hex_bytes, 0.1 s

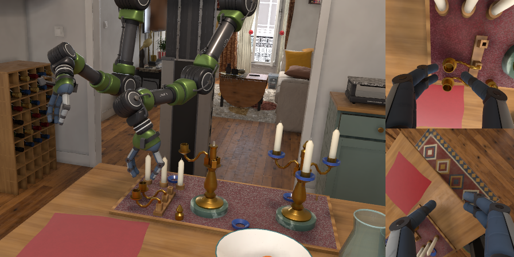R -435 378 1243, -13 94 -32, -63 17 76, 51, tips 0 -35 145, 12 33 146, -12 33 146. L -130 519 1155, -6 100 2, 97 6 -25, 43, tips 0 30 146, 12 -29 147, -12 -30 147. Base. Camera 632, 2 30 96, 100 -6 0

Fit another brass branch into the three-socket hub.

7F67F97F9800800800987800800800800800800800800800800800800800800800A95800800800800800800800800800800800800
